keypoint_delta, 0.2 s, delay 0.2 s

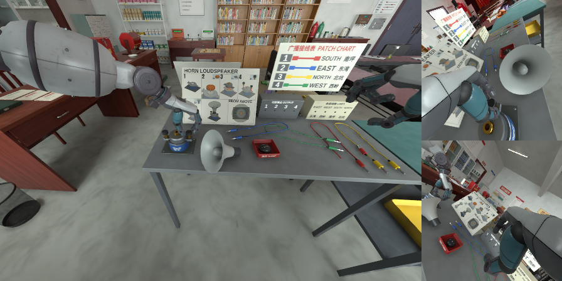R 423 197 353, -13 89 44, -47 -44 76, 38, tips 22 18 144, 22 98 145, 9 54 93. L -96 374 488, 0 100 -2, -89 -1 -45, 28, tips 22 -34 154, 30 -82 154, 5 -83 155. Base. Camera 1273, 0 66 75, 100 0 0

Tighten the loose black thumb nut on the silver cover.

R500500500503502497498499503t500501500i500500500m500500500 L502500498504500487491500520t500501500i500499500 B500500500
